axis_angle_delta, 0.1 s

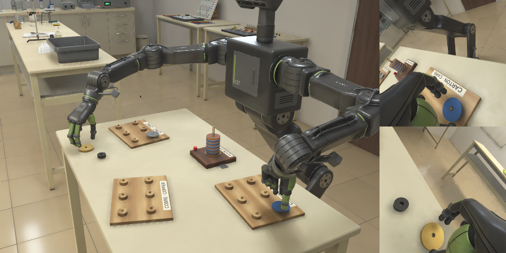R 679 -159 38, 0 -1 -100, 87 49 0, 55, tips 15 11 125, 23 82 126, 6 82 126, -10 40 66, -21 39 60. L 307 474 50, -1 -2 -100, 50 86 -3, 55, tips 15 -12 124, 24 -82 126, 6 -82 125, -10 -40 66, -22 -39 60. Base. Camera 907 1089 605, -43 -81 -39, -89 46 0

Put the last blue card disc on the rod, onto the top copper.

right position: 0.0 0.0 0.0; gripper: 5.5; thumb: 0.0 0.0 0.0; index: 0.0 0.0 0.0; middle: 0.0 0.0 0.0; little: 0.0 0.0 0.0
left position: -0.2 0.0 -1.8; gripper: 5.3; thumb: 0.0 -0.2 0.0; index: 0.0 0.2 0.0; middle: 0.0 0.2 0.0; ring: 0.0 0.0 0.0; little: 0.0 0.0 0.0
base: 0.0 0.0 0.0
